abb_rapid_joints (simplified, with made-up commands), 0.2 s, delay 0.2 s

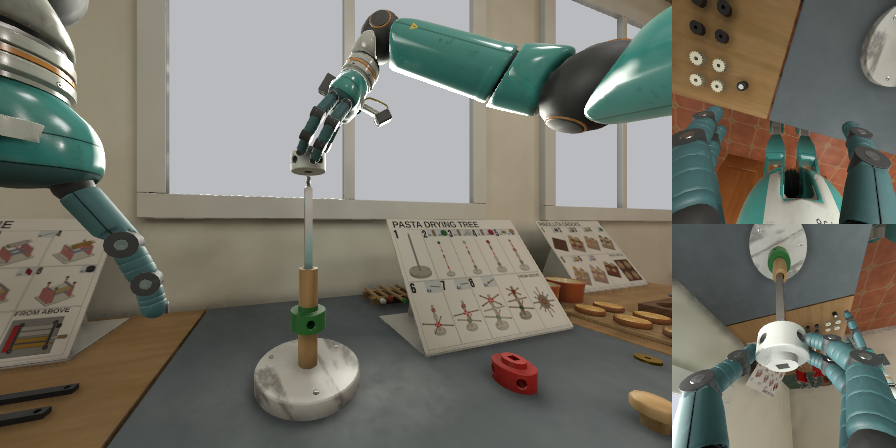R joints 95 67 -47 81 -70 93 71, 526 -200 366, 22 45 -87, -89 46 2, 50, tips 0 -36 145, 12 30 146, -12 32 146. L joints 101 47 -70 102 -78 93 -13, 418 63 192, 0 0 -100, 0 -100 0, 126, tips 0 75 145, 12 -74 147, -12 -74 147. Torso joints 484. Base. Head -31 0. Camera 186 -46 253, 86 -51 0, -51 -86 0
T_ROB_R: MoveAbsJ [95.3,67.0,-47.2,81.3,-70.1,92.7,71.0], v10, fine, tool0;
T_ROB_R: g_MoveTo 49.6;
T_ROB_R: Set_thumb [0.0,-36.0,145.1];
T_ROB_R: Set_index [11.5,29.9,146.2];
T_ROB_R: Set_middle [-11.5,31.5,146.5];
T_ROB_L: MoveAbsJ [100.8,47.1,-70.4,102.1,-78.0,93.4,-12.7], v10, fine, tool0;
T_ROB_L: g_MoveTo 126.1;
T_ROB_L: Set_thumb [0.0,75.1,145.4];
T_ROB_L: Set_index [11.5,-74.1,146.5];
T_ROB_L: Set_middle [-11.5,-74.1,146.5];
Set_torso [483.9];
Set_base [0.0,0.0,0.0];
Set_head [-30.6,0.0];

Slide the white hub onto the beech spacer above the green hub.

T_ROB_R: MoveAbsJ [93.5,67.5,-47.3,83.0,-70.3,91.2,71.1], v40, fine, tool0;
T_ROB_R: g_MoveTo 35.2;
T_ROB_R: Set_thumb [0.0,-12.0,139.1];
T_ROB_R: Set_index [11.5,12.1,141.3];
T_ROB_R: Set_middle [-11.5,12.2,141.6];
Set_base [0.0,-0.1,0.0];
